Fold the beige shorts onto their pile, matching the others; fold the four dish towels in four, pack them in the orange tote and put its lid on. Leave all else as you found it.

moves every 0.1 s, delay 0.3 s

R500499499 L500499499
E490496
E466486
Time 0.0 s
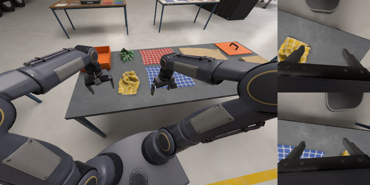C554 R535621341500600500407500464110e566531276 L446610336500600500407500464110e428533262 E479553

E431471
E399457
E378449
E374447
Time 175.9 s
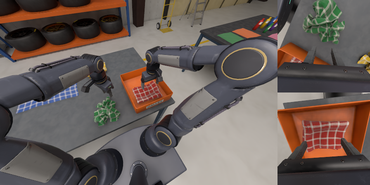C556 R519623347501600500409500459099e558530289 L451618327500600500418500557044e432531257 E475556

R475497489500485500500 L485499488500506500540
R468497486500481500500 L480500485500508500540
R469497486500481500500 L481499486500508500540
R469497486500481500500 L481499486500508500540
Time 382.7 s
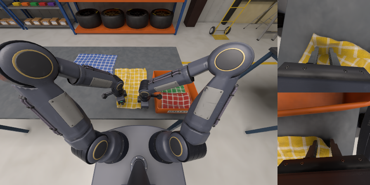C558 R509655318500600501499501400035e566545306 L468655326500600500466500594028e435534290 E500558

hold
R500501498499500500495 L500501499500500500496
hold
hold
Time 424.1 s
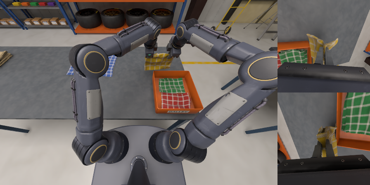C558 R553603389495591540500540408011e585544293 L518603389505592540501460592004e461545307 E500558

R541499504508500499500 L540500504509500500500
R543499504508500499500 L542500503509499500500
R541500504508500500500 L541500502508499500500
R526499502505500500500 L525499501
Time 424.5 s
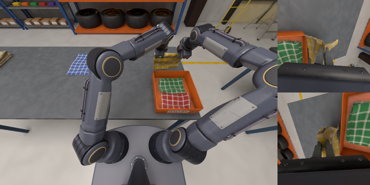C558 R569602390495586550499551414011e590543285 L534603391506587550501450587004e472549308 E500558

L509499500502500500500
hold
hold
hold
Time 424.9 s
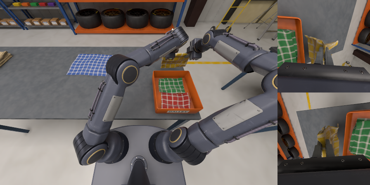C558 R583603392495582558499558418011e593543281 L548603392505582557501443582004e485555307 E500558

hold
L498499499
L497499499
hold
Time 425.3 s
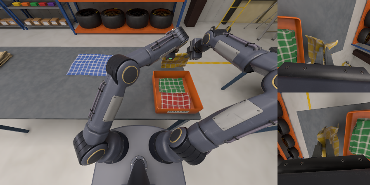C558 R583603392495582558500558418011e594543280 L548603392505582557501443582004e485555307 E500558

hold
hold
hold
hold
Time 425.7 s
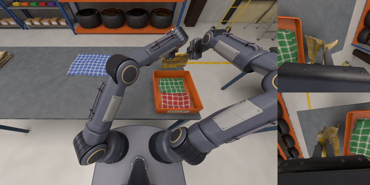C558 R583603392495582558500558418011e594543281 L548603392505582557501443582004e485555307 E500558

R499511502 L498512502
R499523505e507510511 L498524505
R499529506 L498529505
R499526503 L498525503
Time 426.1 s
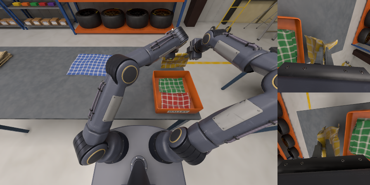C558 R583603392495582558500558418011e594543281 L548603392505582557501442582004e485555307 E500558

R498521500 L498522501
R499517499 L498519499
R499514496 L498514496500499499500
R499511493 L498511492
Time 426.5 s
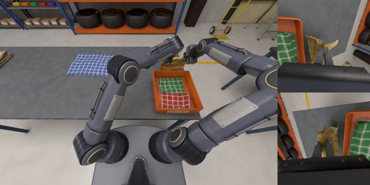C558 R583614394495582558499558418011e596546284 L547614394505582557501443582004e485557309 E500558

R499508488 L499507488
R500506484 L499506484
R500506480 L499506480e497492494
R499505478 L499506478
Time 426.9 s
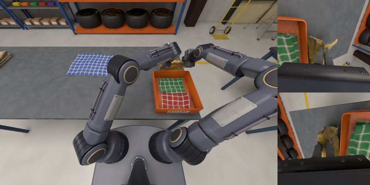C558 R582620392495582558500558418011e597547285 L547621392506582557500443582004e485557309 E500558

R499506478 L498506478
R499505479 L498505480
R499505481499500500500 L498506481
R500505481 L499506481499500501500
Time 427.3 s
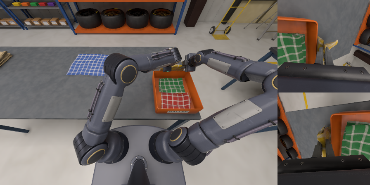C558 R582623385495581558500558418011e596544280 L547623385506582557500443582004e484553306 E500558

R500505482498500499500 L499505481
R499505481 L499505481498500500500
R499505483498500500500 L499506483498500500500
R499506485 L498506486498500500500
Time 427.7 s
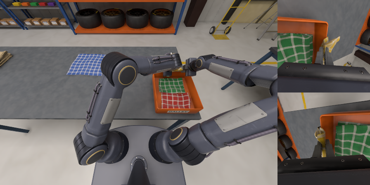C558 R583626377495582557500557418011e595542275 L547626377505582557500443582004e484550302 E500558

R500508488498500500500 L499508489
R499508491 L499509491499500500500
R499510493498500500500 L499511492498500501500
R499511493498500500500 L498511493
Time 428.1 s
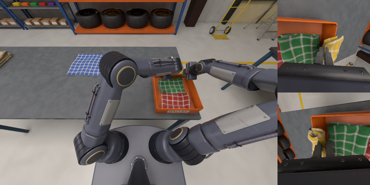C558 R582629371495583555500555416011e594540272 L547629371505584555500445584004e483548300 E500558

R499511493 L498511493498500500500
R499510493499500500500 L499511493
R500510492 L499510493499500500500
R500510491499500500500 L499510492499500500500
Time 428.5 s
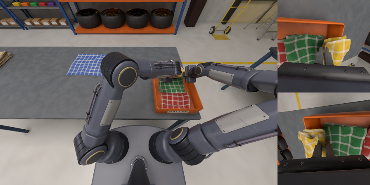C558 R582633368495585553500553415011e594540272 L547633368505585553500447585004e484549300 E500558

R499509491499500500500 L499509491
R499508491 L498508490
R499507490499500499500 L499508490499500501500
R500506489 L499508490
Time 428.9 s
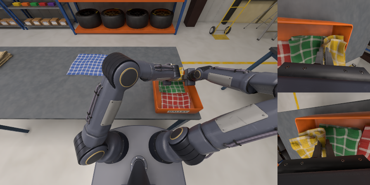C558 R582638365495586552499552414011e594541273 L547638365505586551500449586004e485549300 E500558

R499504493499500500500 L499505493
hold
hold
hold
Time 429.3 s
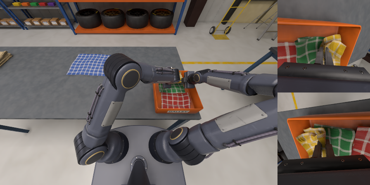C558 R582641361496586551500551414011e594540272 L547642362505586550500450586004e487549299 E500558

hold
R499500495 L499501495
R499502491 L499503491
R500504488 L499503488
R500504488 L499503488500500499500
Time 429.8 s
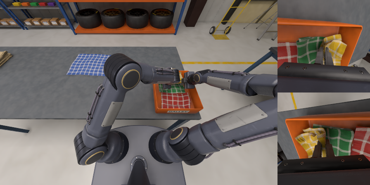C558 R582642361495586550499550413011e594541272 L547642361505586550500450586004e487549299 E500558

R499504488 L499504489
R499503488 L499504489
R499503489 L499504489
R499503489 L499503489
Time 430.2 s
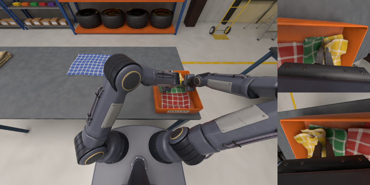C558 R582644357495586550499550413011e593540271 L547644357506586550500450586004e487548297 E500558

R499502493 L498502493
hold
hold
hold
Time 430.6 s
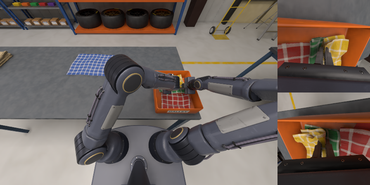C558 R582645353495586550500550414011e593539269 L547645353506586550500450586004e488547295 E500558

R500499497500499500500 L499499497499500501500
R500499495499499500500 L500500495
R500499493 L500500493498500500500
R499499494499500500500 L499500494
L499499496499501500500
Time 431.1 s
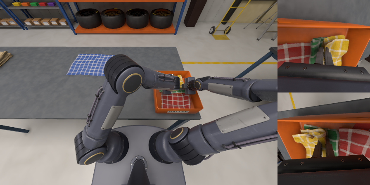C558 R582646352495586550500550413011e593539269 L547645352505587550500450587004e488547295 E500558

R499499498
hold
hold
hold
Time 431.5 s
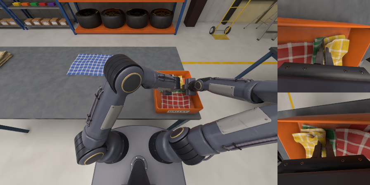C558 R583646351495587549500549413011e593538267 L548646351506588548500452588004e488547295 E500558

hold
R498499499
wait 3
R499499499500500500516 L499499499500500500516
hold
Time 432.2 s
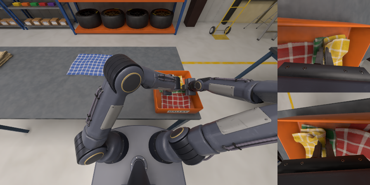C558 R582646350495587549500549413011e593538267 L548646350506588548501452588004e488547295 E500558

hold
hold
hold
hold
hold
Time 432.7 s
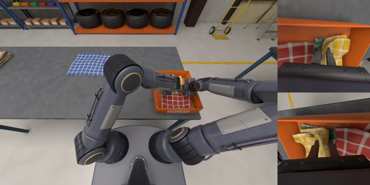C558 R582646350494587549500549413027e593538267 L547646350506588548501452588019e488547295 E500558

hold
R500494498498500499500 L499494497499499500500
R500489496497500499500 L498490495498499500500
R500488494496501500500 L498488494497500500500
R500492493496501500500 L498492494496500500500
R500495491494500500500 L499495492494500500500
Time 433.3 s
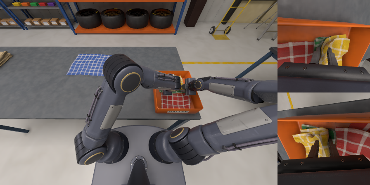C558 R582644350495588547501547412027e592538267 L547644350505588547500453588020e487547295 E500558

R499497489492500500500 L499497490492500500500
R499498488490500500500 L499498488491500500500
R499499488490500500500 L499499487491500500500
R499500488491500500500 L500500487491500500500
